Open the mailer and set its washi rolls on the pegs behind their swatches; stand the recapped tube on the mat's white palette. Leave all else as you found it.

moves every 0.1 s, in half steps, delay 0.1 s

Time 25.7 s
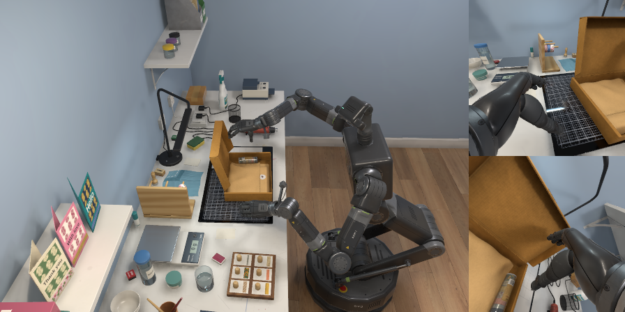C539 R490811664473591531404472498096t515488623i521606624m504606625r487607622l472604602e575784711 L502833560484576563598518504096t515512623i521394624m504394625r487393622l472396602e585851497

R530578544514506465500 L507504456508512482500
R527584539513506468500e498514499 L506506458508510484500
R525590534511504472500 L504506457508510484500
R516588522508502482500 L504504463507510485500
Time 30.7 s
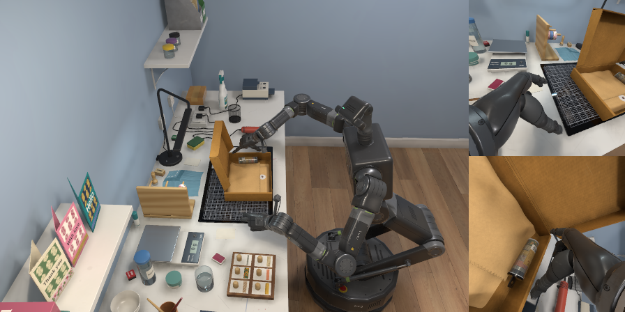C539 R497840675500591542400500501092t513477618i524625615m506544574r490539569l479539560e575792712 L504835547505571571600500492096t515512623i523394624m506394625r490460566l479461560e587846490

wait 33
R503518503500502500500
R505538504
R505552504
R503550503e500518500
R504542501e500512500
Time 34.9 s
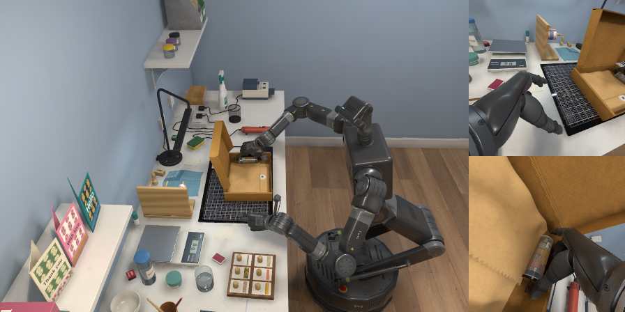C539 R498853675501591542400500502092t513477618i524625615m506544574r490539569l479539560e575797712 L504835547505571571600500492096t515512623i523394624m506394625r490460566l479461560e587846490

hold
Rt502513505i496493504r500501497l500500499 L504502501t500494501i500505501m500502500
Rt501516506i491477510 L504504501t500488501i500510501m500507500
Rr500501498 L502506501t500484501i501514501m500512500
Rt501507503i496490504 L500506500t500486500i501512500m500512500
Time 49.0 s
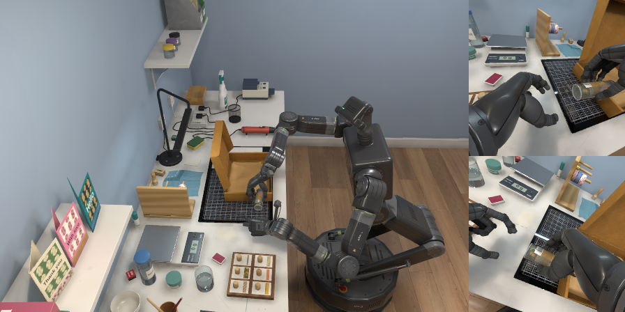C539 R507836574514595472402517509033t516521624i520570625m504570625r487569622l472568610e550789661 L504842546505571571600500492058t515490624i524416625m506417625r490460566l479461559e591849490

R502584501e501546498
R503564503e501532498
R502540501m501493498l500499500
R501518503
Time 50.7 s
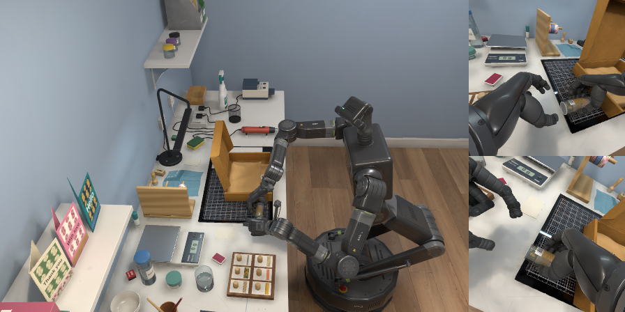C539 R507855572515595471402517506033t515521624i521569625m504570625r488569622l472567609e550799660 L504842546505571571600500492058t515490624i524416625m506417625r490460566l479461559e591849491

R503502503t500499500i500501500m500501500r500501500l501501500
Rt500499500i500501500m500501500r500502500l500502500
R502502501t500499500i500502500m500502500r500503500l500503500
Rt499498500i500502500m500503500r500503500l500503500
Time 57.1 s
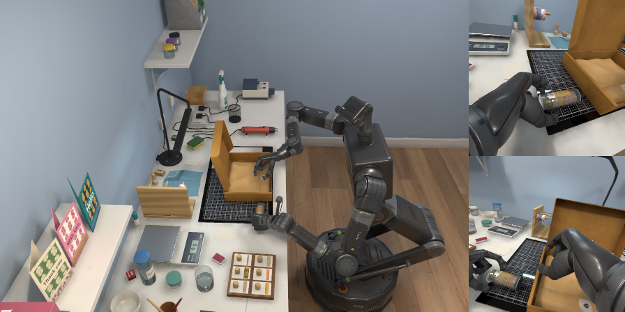C539 R511822602458578453409461517016t515525624i515569626m506544574r490540566l478539559e564796699 L508856565506571571600500492058t515490624i524416625m506417625r490460566l479461559e594858499

Rt501500500i500498500m500499500r499500500
Rt500503500i500497500m500499500r499500500
Rt500500501i499501500m500500501r500500501
Rt500509498i501490497m500501499r500500499l501500499
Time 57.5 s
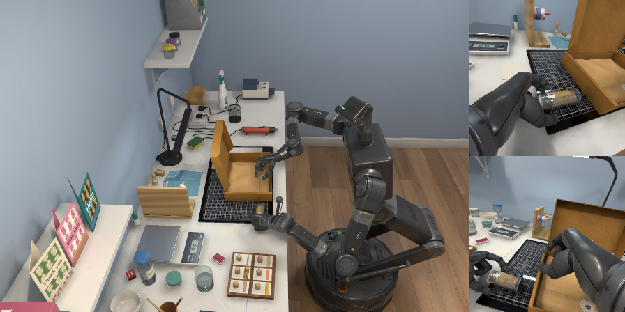C539 R511822602458577452410461517011t515528624i516565625m506543574r490540566l478539559e564796699 L508856565505571571600500492058t515490624i524416625m506417625r490460566l479461559e594858499

Rt500501500i500499500m500501500r501500500l501500500 Lt500494500i500505500m501505500
Rt500510497i501490497m500500499r500500498l500500499
Rt500498501i499504501m500500501r500500501l500500501 Li500505500m500505500
Rt500505499i500496499m500500499r500500499l500500499 Lt500496500i500505500m500505500
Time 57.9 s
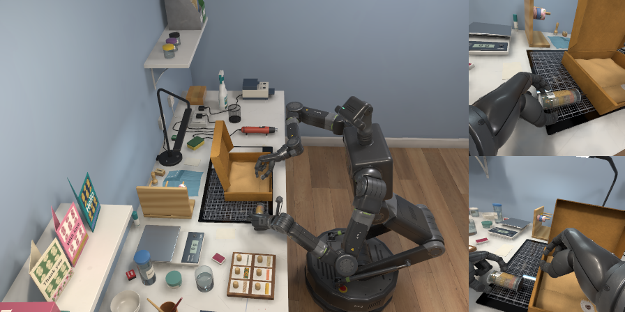C539 R511822602458577452410461517004t515533623i516559624m506544574r490540566l479539559e564796699 L508856565505571571600500492051t515486624i524420625m507421625r490460566l479461559e594858499

Rt500495502i499506502m500500501r500500501l500500501 Lt500496500i500505500m500505500
Li500505500m500505500
Lt500496500i500505500m500505500
Lt500496500i500505500m500505500
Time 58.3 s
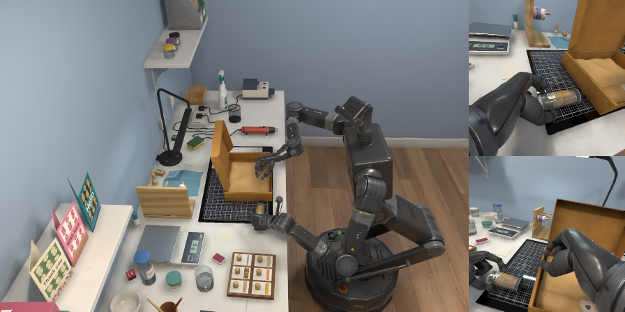C539 R511822602458577452409461517005t515532624i516561625m506544574r490540566l478539559e564796699 L508856565505571571600500492040t515482624i524426625m506426625r490460566l479461559e594858499

Lt500496500i500505500m500505500
Lt500499500i500501500m500501500
L501484503t501485497i499506498m500507497r500500499l500500499
L501460503t502470491i498513496m499513494r500500497l500500497
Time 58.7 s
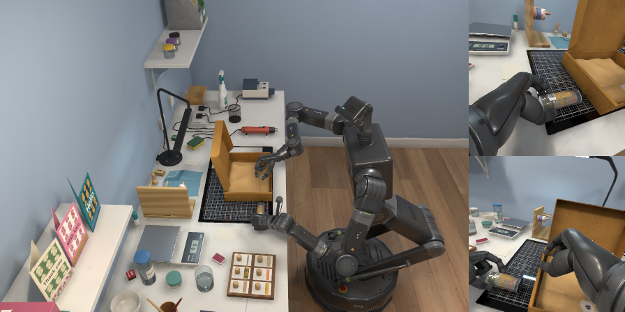C539 R511822602458577452410461517007t515531625i515562625m506544575r490540566l478539560e564796699 L508856565505571571600500492036t515481625i524429626m506430626r490460566l479461559e594858499

L501436503503500497500t504461485i498519494m499518492
L501428504511500491500m499517493r500500497l501500497
L497434508520500484500t504462486i498520494m500519493r500500497l501499498
L497444509524500479500l501499498
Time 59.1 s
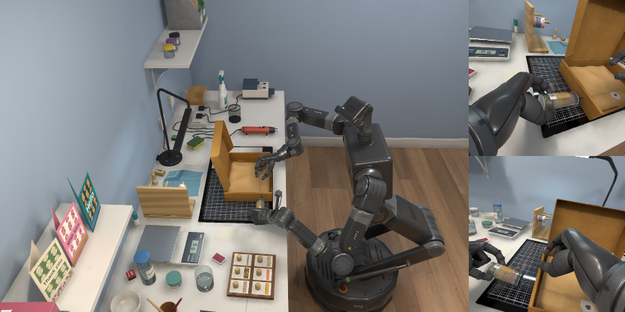C539 R511822602458577452410461517007t515531625i515562625m506544575r490540566l478539560e564796699 L508844566508567574600496492031t516477624i524430625m506431625r490460562l479461556e589855499

L497448509527498477500r500500497l500500498
L497452509527498477500
L497454509526498479500t504462485i497519494r500499497l500500498
L497458509523498480500
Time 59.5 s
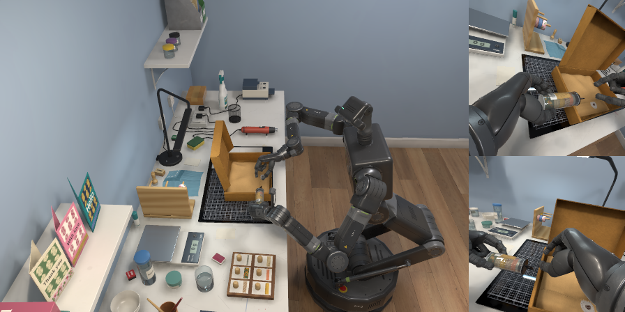C539 R511822602458577452409461517007t515531625i515562625m506544575r490540566l478539560e564796699 L507834568516551585598482492032t515478624i525431625m507431625r490460559l479460554e583853501

L499470508517498487500
Lr500499498l500499499
L501494503503500499500
hold
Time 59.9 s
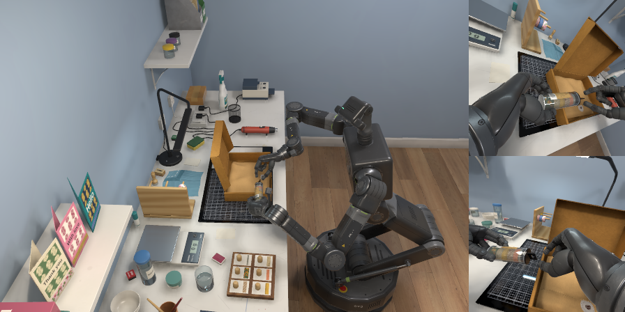C539 R511822602458577452409461517007t515531625i515562625m506544575r490540566l478539560e564796699 L507829569519541589597476490032t515477624i525431625m507431625r490459557l478459552e581852503

Lr499499499l500499499
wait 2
R501498485505500504500t500504499i500498500
R499500472510500508500t500510498i501493498m500500498r500500498l501500499
R498506463t500504499i500498499m500500499r500501500l501500500e474496458
R496508469505500504500t501508498i501494498m500500498r500500498l501500499 L503498499
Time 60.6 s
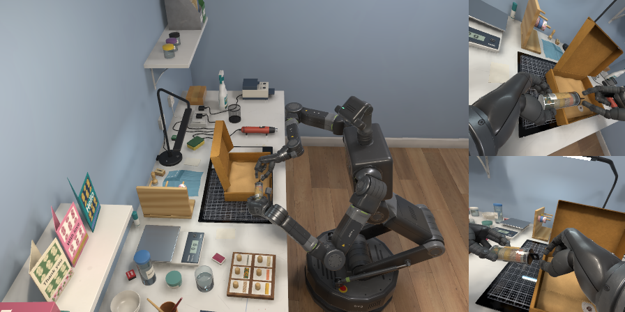C539 R510822599456578455410458515002t515534624i516560625m506544574r490540566l478539560e562796696 L507829570519541589597476490032t515477624i525431625m507431625r490458556l478458551e580852503

R498506480t500496501i500503501m500500501r500500501l500500501
hold
Ri499504502
hold
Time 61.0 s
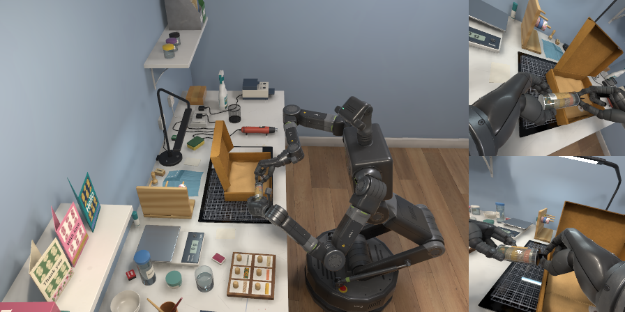C539 R510824595455578457411457514001t515535624i516559625m506544574r490540566l479539560e559796691 L507829569519541589597476490032t515477624i525431625m507431625r490458556l478458551e580853503

hold
Rt500505500i501495500
Ri501494500
Rt500505500i501494500
Rt500504500i501494500
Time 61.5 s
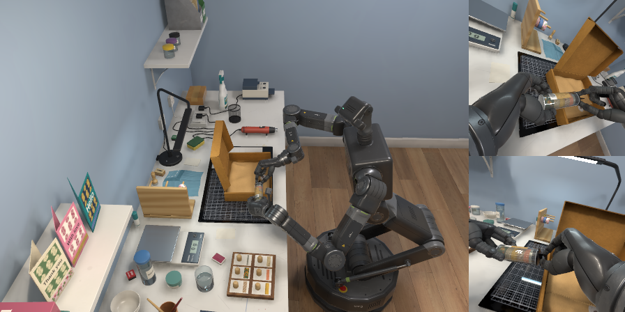C539 R510824595455578456411457514000t515537624i516557626m506544574r490540566l479539560e559796691 L507829569519541589597476490032t515477624i525431625m507431625r490458556l478458551e581853503

Rt499504500i500495499
Rt500504500i500496499
Rt501505498i501494498m500500499r500500499l500500499 Lt505462485r500499500
Rt501510496i502489496m500500497r500500497l500500497
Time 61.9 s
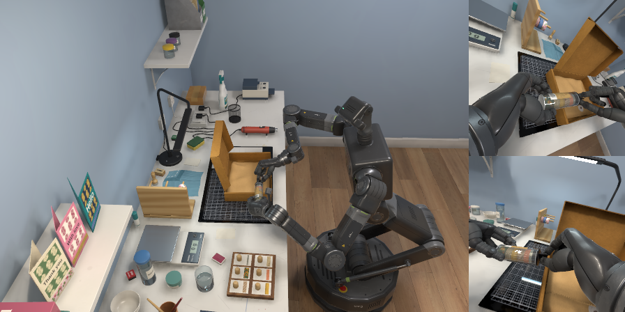C539 R510824595455578456411457514000t515540625i516553626m506544574r490540566l479539560e559796691 L507829569519541589597476490031t515477624i525431625m507431625r490458556l478458551e581853503

Rt502513494i503485494l501500497
Rt501513495m500500497r500500497
R503496503t500510496i501488495m500500497r500500497l501501498
R503496505t499505498i499493497m500500497l500500498
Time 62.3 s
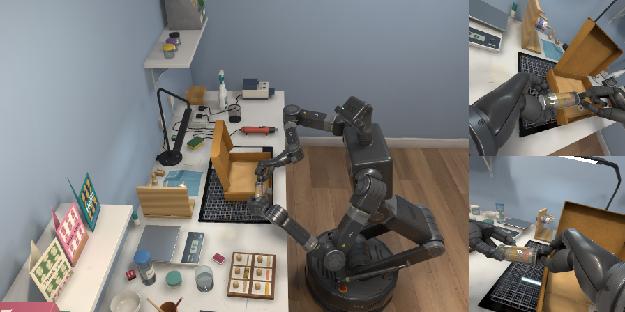C539 R510824595455578456411457514000t516541624i519552626m506544571r490540563l479540557e559796691 L507829569519541589597476490032t516477624i525431625m507431625r490457556l478458551e581853503

R504496508i500493498m500500497r500500497l500500498
R502496511t501508497i502492497m500500497r500500497l500500498
R502494513t501510497i502490497m500500497l500501498
R502494518t501512496i502489496m500500497r500501497l500501498
